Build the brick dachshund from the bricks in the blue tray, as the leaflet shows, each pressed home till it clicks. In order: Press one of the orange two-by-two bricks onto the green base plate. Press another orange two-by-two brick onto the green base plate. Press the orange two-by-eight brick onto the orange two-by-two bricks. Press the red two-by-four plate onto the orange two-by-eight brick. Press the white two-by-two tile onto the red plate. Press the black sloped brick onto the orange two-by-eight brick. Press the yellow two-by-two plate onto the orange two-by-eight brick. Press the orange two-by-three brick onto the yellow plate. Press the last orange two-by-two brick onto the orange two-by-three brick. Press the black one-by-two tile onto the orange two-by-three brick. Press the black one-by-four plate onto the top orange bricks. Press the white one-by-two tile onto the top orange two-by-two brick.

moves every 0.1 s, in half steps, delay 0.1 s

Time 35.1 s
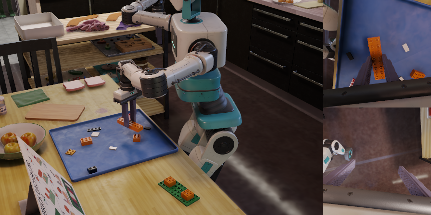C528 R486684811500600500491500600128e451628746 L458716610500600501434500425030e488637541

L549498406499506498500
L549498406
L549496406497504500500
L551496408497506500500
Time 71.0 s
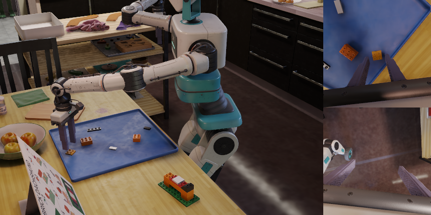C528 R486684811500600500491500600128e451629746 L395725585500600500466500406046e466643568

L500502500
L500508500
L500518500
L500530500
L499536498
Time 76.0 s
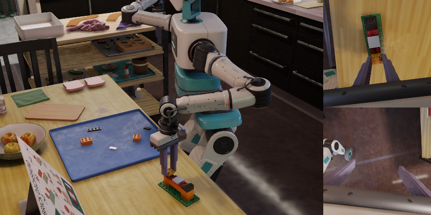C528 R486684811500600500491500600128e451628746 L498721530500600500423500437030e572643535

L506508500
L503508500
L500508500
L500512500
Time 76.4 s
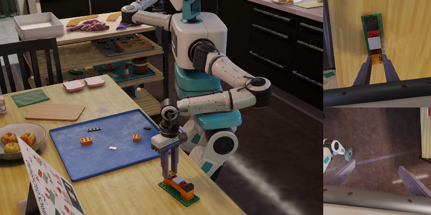C528 R486684811500600500491500600128e451628746 L499723530500600500423500437030e573643535

L500518500
L500518500
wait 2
L500506500
L500502500502500499515
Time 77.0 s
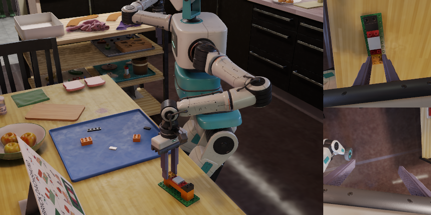C528 R487684811500600500491500600128e451628746 L498724530500600500423499437030e572642535

L500500500
hold
hold
hold
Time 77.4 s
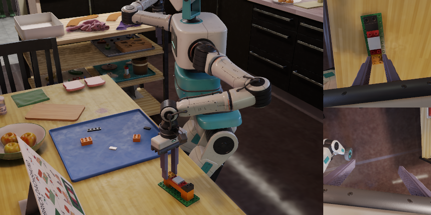C528 R486684811500600500491500600128e451628746 L498724530500600500423500437045e572642535

hold
L500498500
L500488500
L497474503e501508502
L483458514500498500500
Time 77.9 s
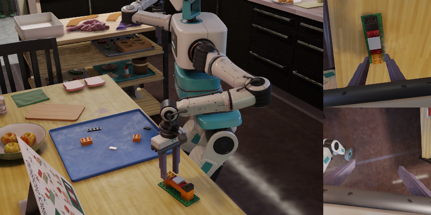C528 R486684811500600500491500600128e451628746 L498723530500600500423500437045e572642535

L466448528500494500500
L446460545500486500500
L429480559500476500500
L422494565500470500500
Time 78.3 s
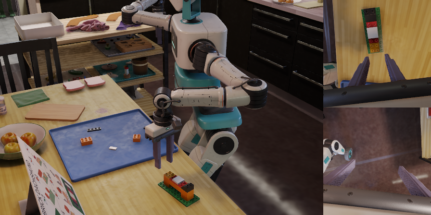C528 R487684811500600500491500600128e451628746 L491713536500600500426500433045e566642532

L422502568500466500500
L423504567500464500500
L422504565501464502500
L421504564501464502500
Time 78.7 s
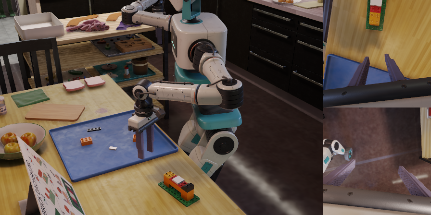C528 R486684811500600500491500600128e451628746 L474713551500600499445500417045e544639526

L422504565501464502500e393482506
Re501496502 L422504565501464502500e392480515
L422504565501464502500
L421502564500464500500
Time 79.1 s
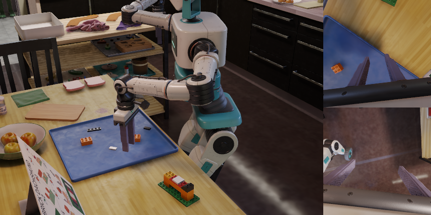C528 R486684811500600500491500600128e451628746 L457714565500600500469500405045e520635527

L422502565500464500500
L422504565501464502500
L423504567501466502500
L422504565500466503500e420492554
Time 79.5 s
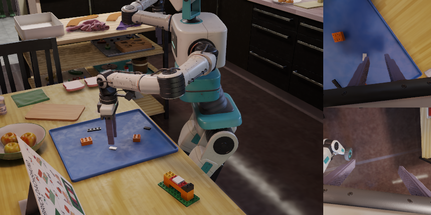C528 R486684811500600500491500600128e451628746 L439715579501600500497500400045e498634535

L422504565500464503500
L422506565501466502500
L423512564501470502500
L433528554501478502500
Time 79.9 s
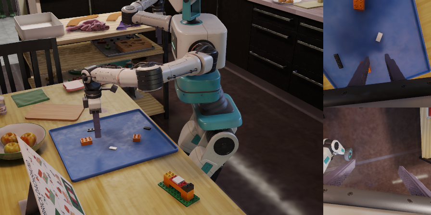C528 R486684811500600500491500600128e451629746 L420716596501600500526500403045e476634553

L448540544500486500500
L469540526498494501500
L486530509500498503500
L497516500
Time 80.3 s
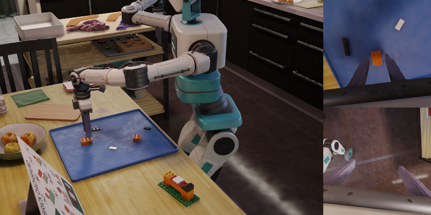C528 R486684811500600500491500600128e451629746 L411723604501600500535499406045e470638562

hold
hold
hold
L500508500
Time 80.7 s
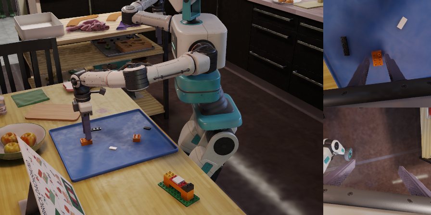C528 R486684811500600500491500600128e451629746 L410725604500600500535500406045e470639562

L500516500
L500524500
L499528498
L500526500
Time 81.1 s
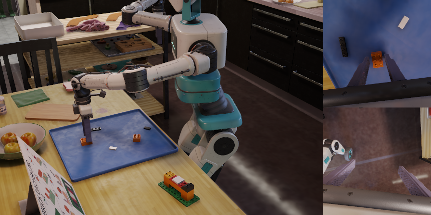C528 R486684811500600500491500600128e451629746 L410729604500600500535500406045e469641562

L500518500
hold
L500502500
L500500500500500500460
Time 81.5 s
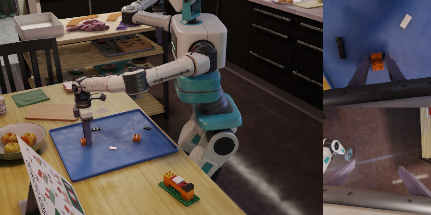C528 R486684811500600500491500600128e451629746 L410732604500600500535500406045e469643563

L500500500500500500460
L500500500500500500460
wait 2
L500500500500500500469
L500498500
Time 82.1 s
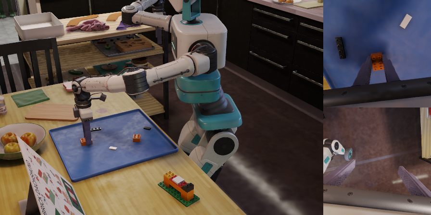C528 R486684811500600500491500600128e451629746 L410732604500600500535500406030e469643563

L500488500
L503472497
L515454487500502500500
L531442474500506500500
